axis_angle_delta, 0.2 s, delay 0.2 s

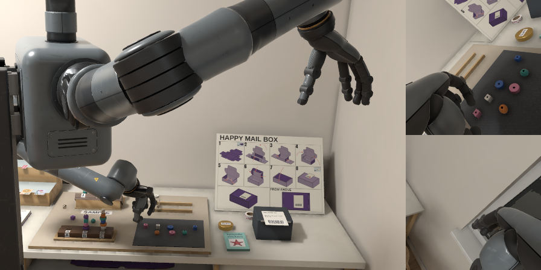R 497 -346 607, 0 0 -100, 100 0 0, 96, tips 17 -13 122, 29 106 123, 6 107 125, -18 107 121. L 330 291 74, 3 2 -100, -68 -73 -3, 17, tips 17 -23 108, 26 -70 109, 6 -44 74, -13 -41 67. Base. Camera -92 -1062 782, 40 87 -28, 91 -40 5

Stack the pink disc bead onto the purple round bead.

right position: 0.0 0.0 0.0; rotation: 0.19 0.98 -0.11 0.1; thumb: 0.0 0.0 0.0
left position: 7.7 -2.2 -3.4; rotation: -0.07 0.07 -0.99 15.5; gripper: 1.8; thumb: 0.1 0.0 0.0; index: 0.0 0.0 0.0; middle: 0.0 0.0 0.0; ring: 0.0 0.0 0.0
base: 0.0 0.0 0.0
